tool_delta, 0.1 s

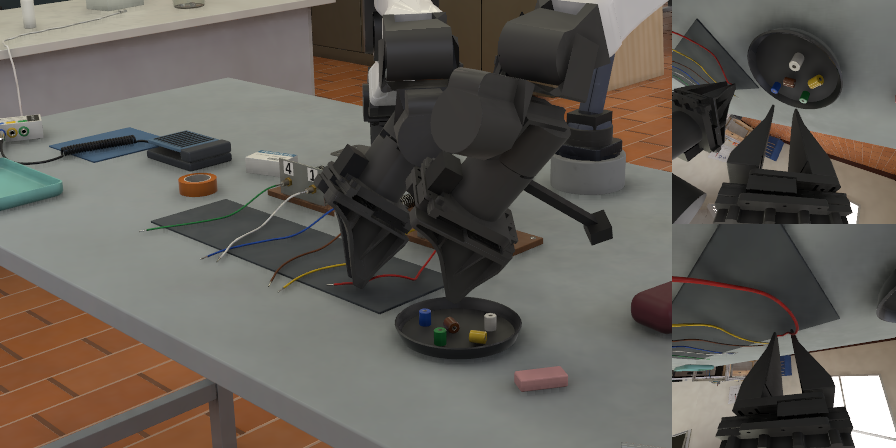R 8 453 1122, -59 80 -9, 25 8 -97, 18. L 98 414 992, -56 79 25, 0 30 -95, 25. Camera 1293, -1 33 94, 100 4 0

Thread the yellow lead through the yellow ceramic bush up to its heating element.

R493494497497507493500 L501505499498506509500
